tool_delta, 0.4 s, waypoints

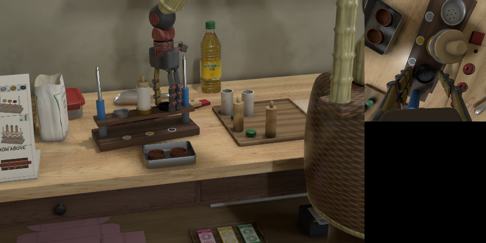R -68 634 1679, 1 100 -1, -71 1 70, 65. Camera 742, -1 39 92, 100 3 0

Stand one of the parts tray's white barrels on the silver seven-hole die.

R495490460500500502495
